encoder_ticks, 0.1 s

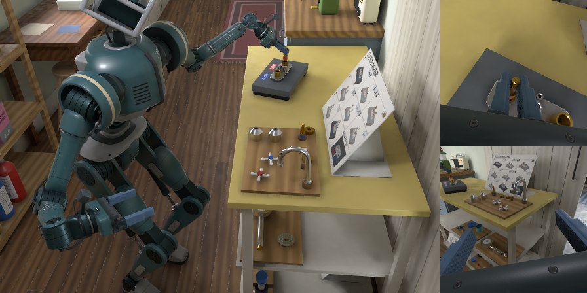R joints -14 34 51 105 124 -93 105, 333 -399 183, 52 85 -7, 84 -50 23, 110. L joints -18 49 61 93 -116 74 -20, 354 694 137, 74 21 -64, 27 -96 1, 11. Torso joints 339. Base. Camera 899 -1010 952, -37 71 -60, 90 44 -5
1890,2438,2631,3238,3459,988,3240,110,1847,2607,2740,3103,726,2887,1820,11,339,0,0,2048

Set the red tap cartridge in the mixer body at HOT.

1890,2438,2631,3238,3459,988,3240,110,1847,2598,2733,3100,724,2876,1814,0,339,0,0,2048
